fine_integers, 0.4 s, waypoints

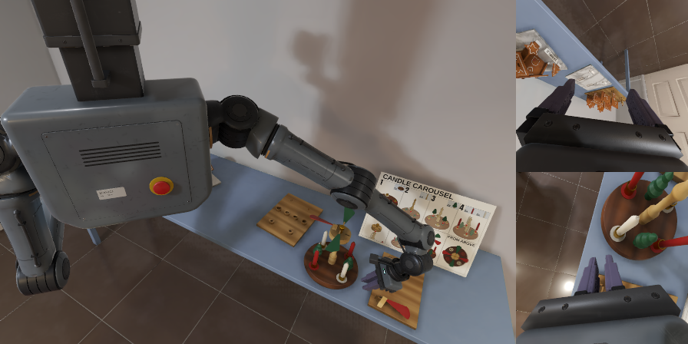R -159 -656 873, 32 32 -89, 92 -35 20, 16. L 420 225 1064, 56 1 -83, 0 100 1, 94. Base. Camera -584 -103 1755, 77 -25 -59, -29 -96 4
-15927,-65595,87338,-24164,-17466,-7015,1574,42029,22523,106372,-5,25426,72,9400,0,0,0

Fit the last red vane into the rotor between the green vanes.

-16192,-66646,87365,-18672,-23199,-6424,1574,42058,22529,106372,-7,25426,66,9400,1,-1,0
